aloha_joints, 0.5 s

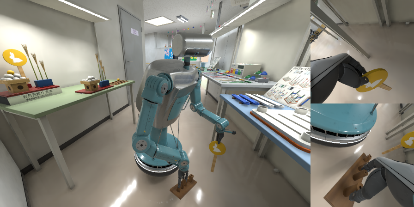R joints 20 27 -49 89 20 -52 -53, 342 -178 263, 14 -42 -90, -4 90 -43, 78, tips 15 4 125, 21 97 127, 5 96 126. L joints 25 18 -26 97 -4 -104 129, 449 268 366, 5 -20 -98, 24 -95 21, 4, tips 15 -38 124, 22 -56 126, 4 -58 125. Torso joints 18. Base. Camera 545 -674 1036, -61 71 -37, 76 65 -1
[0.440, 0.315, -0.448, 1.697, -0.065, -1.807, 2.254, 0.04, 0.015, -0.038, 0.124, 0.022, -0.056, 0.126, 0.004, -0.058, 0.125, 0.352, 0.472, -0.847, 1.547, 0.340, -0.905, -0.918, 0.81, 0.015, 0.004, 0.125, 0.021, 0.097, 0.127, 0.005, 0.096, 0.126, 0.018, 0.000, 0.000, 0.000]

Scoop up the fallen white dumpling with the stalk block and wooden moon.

[0.440, 0.319, -0.442, 1.713, -0.061, -1.823, 2.247, 0.00, 0.018, -0.058, 0.116, 0.020, -0.042, 0.120, 0.005, -0.050, 0.121, 0.351, 0.476, -0.846, 1.552, 0.346, -0.902, -0.920, 0.66, 0.016, 0.019, 0.125, 0.020, 0.092, 0.128, 0.005, 0.085, 0.125, 0.018, 0.000, 0.000, 0.000]
